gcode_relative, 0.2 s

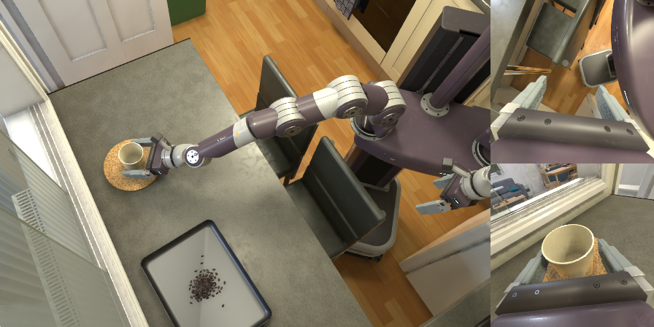R 370 -864 56, 13 -92 -37, -99 -14 -1, 94. L 287 -13 167, -4 -34 -94, -89 43 -12, 94. Camera 789 -443 1174, -41 -7 -91, -27 96 4

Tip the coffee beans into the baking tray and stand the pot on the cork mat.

T1 G91 G1 X-2.9 Y23.2 Z14.7 A4.0 B0.6 C0.0 S94.0
